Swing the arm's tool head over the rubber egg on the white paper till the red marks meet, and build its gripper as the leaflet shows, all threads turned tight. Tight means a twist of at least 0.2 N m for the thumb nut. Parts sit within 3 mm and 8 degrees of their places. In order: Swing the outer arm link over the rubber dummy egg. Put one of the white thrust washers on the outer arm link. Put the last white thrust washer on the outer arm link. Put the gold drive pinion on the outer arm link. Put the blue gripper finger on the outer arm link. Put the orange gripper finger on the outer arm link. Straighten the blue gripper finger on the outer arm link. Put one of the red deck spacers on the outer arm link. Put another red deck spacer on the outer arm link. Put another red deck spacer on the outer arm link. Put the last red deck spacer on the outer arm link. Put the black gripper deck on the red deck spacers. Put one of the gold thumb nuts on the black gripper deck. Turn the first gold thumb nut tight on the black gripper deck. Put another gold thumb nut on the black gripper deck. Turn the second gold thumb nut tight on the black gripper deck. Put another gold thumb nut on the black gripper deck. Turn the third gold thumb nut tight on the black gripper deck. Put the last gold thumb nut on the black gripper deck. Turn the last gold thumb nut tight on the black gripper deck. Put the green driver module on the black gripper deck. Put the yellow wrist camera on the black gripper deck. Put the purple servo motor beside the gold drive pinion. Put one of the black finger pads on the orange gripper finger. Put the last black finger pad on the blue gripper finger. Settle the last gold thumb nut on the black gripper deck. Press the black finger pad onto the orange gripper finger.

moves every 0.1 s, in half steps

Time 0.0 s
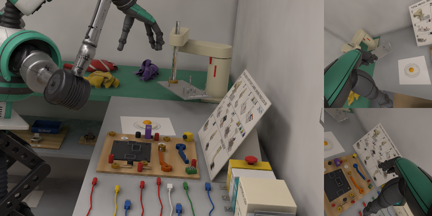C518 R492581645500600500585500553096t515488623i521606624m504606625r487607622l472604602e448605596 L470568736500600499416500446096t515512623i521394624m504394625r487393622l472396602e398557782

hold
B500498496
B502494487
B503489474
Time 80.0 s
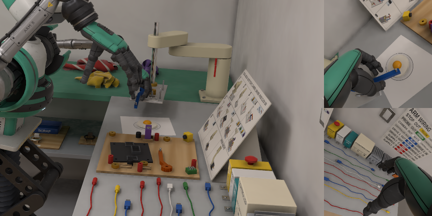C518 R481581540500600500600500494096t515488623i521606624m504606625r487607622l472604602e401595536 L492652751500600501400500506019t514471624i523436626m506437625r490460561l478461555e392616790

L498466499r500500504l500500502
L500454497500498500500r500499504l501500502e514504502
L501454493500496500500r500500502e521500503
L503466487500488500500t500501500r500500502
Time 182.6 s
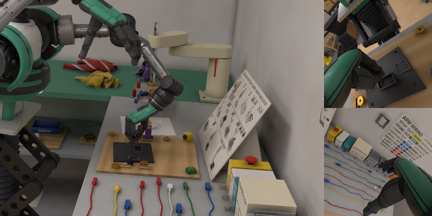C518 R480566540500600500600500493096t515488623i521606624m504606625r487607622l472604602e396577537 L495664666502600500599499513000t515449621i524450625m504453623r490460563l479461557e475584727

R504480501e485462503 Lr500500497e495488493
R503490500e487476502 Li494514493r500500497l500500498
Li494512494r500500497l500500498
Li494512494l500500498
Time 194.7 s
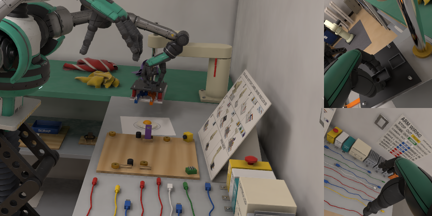C518 R480565540500600500600500493096t515488623i521606624m504606625r487607622l472604602e393572537 L506644781501600499599499489023t514472624i523434625m506434625r490457556l478458551e451577772

L502500501
hold
hold
hold
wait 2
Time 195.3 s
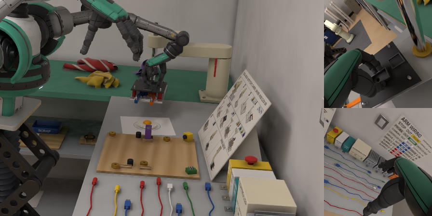C518 R480565540500600500600500493096t515488623i521606624m504606625r487607622l472604602e393572537 L506644781501600499599499489023t514472624i523434625m506434625r490457556l478458551e451577772

Lt502470489i499516495m500515494
Lt500485496i500508498m500507498
Lt500501500i499500500m500501500
L500500500500500500500i499499500m500499500
Lt500501500i499498500m500498500
Lt500501500i500498500m500498500
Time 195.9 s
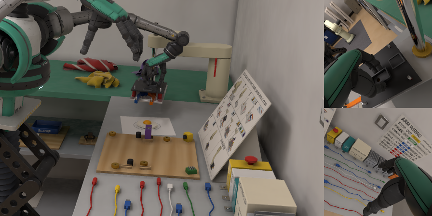C518 R480565540500600500600500493096t515488623i521606624m504606625r487607622l472604602e393572537 L506645781501600499599499490028t515474624i523431625m506432625r490457556l478458551e451577772

Lt500503500i500497500m500497500
Lt500506500i501495500m500496500r500501502l500500502
Lt500505500i501497500r500502506l501502505
Lt500503500i501499500r500501504l501503505
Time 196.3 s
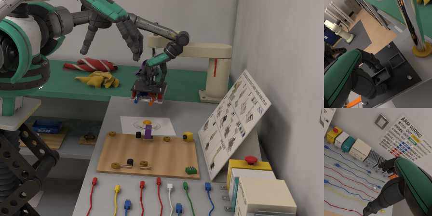C518 R480565540500600500600500493096t515488623i521606624m504606625r487607622l472604602e393572537 L506644781501600499599499489037t514479624i524427625m506428625r490459560l478459554e451577772

Lt501500500r500501503l501502505
L499486502t500501500i500499500m500498500r500502503l500500503
L499466502r500502504l500500502
L500450497t500501500l500500502
